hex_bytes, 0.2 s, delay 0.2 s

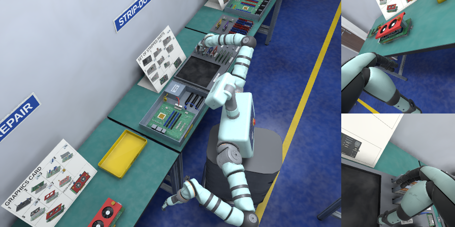R 143 1397 1592, 0 100 1, -43 0 90, 67, tips 13 0 105, 18 80 106, 4 80 105. L -72 1398 455, 0 100 0, 96 0 29, 81, tips 13 10 103, 18 -89 104, 3 -90 105. Base. Camera 1511, -5 80 59, 100 6 0

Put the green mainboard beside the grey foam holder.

A7378D80581C7F3756297800800800800800800800800800800800800800800800000800800800800800800800800800800800800
